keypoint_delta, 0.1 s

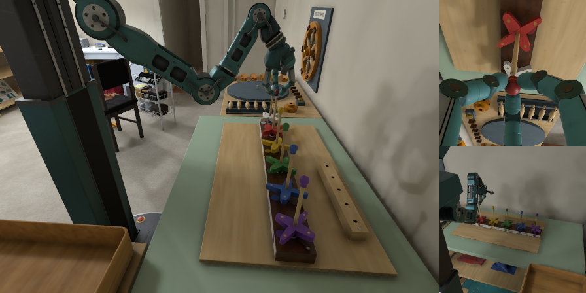R 195 257 812, 9 97 23, -86 -4 51, 14, tips 0 -15 152, 13 7 152, -13 8 152. Base. Camera 476, -1 51 86, 100 1 0

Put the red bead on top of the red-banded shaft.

R499505497493497511516499497t500507497i492495496m508495496 B500500500
